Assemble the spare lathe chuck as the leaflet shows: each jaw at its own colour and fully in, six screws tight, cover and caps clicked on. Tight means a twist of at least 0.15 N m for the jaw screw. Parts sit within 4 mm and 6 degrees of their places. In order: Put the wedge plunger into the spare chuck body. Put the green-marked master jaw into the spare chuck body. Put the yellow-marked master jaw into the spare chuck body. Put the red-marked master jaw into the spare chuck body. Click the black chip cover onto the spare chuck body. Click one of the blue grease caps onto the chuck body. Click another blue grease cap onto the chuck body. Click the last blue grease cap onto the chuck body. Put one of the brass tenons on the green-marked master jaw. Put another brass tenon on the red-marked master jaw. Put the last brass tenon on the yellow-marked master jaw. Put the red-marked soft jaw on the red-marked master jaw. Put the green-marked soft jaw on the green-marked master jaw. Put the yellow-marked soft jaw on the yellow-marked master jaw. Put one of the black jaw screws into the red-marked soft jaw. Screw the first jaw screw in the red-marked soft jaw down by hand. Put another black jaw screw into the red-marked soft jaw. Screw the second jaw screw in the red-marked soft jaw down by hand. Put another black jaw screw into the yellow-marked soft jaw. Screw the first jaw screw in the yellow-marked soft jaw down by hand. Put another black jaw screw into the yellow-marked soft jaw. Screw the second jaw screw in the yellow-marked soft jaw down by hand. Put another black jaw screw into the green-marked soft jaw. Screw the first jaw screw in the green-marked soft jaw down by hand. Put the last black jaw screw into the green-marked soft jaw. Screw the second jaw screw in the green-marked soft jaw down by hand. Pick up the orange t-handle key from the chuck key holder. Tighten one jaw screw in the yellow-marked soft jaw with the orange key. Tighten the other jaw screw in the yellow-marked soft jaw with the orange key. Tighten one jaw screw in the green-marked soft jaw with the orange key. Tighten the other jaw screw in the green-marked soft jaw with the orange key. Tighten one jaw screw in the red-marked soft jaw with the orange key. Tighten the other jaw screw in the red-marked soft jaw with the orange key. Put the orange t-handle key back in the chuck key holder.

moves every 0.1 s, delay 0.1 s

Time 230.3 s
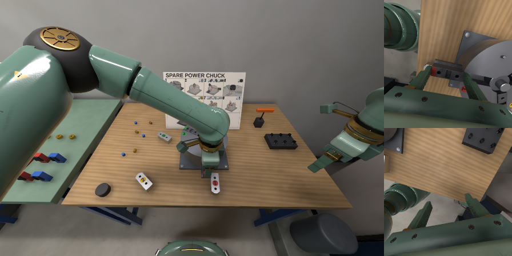C546 R597588298500600500587500550080e638538238 L514611308500600502502498600076e451519304

hold
L500498505
L500498511
L500498517
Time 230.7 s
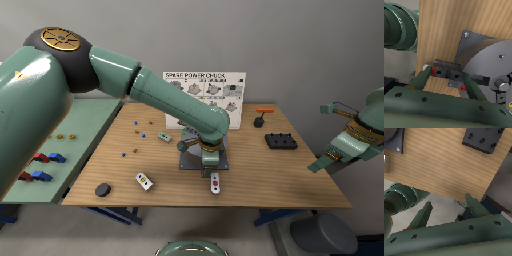C546 R597588298500600500587500550080e638538238 L514611309500600502502498600076e451520305

L500498520
L500498521
L501498521
L501498519
